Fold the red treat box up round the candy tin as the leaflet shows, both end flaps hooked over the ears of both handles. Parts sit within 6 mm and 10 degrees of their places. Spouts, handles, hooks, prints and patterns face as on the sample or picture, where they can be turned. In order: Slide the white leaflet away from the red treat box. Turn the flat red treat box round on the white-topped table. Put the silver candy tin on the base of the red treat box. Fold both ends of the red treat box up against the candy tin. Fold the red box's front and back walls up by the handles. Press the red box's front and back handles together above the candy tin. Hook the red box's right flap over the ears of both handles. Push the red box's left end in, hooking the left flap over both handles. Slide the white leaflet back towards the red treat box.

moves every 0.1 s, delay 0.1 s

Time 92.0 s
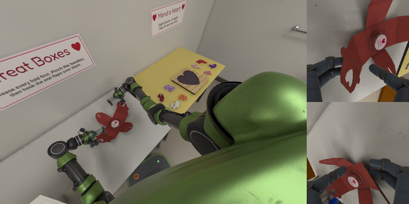C555 R424675361453582466566558549046t500468630i512530630m488531631e510632317 L416676298532589532563455563046t500532630i512469631m488469631e449654212

R497478482488497515500 L506480521501495499500
R497480482488497515500 L506481522501494499500
R497481482488497515500 L507483522501493500500
R496482482488497514500 L507484523501493500500
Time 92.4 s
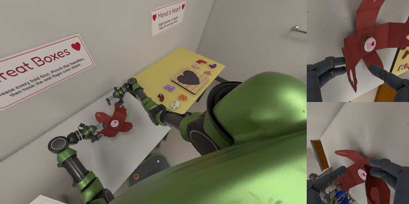C555 R423668356444570456555571544046t500468630i512530630m488531631e512633316 L417671304532589534560454565046t500532630i512469631m488469631e446654214

R496485482489497513500 L507486524501493500500
R496487483490498512500 L507488524500493500500
R497490484491498511500 L507491524500493500500
R497492485492498509500 L506493522500493500500
